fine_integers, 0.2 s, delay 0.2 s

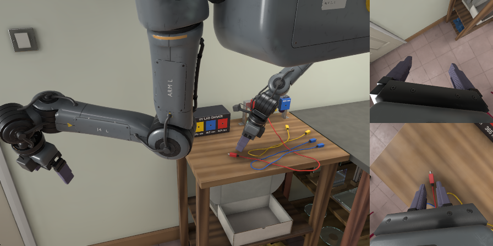R 390 -189 58, 28 27 -92, 69 -73 0, 27. L 335 483 203, 37 -20 -91, -75 -64 -16, 94. Base. Camera -403 440 663, 80 -39 -45, -45 -89 -2
38975,-18934,5770,-27353,-10882,-5565,2721,33457,48316,20282,27432,-13191,6706,9400,0,0,0

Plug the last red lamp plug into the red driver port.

39088,-18922,5595,-27361,-10882,-5568,2721,33439,48297,20300,27426,-13188,6711,9400,0,2,1
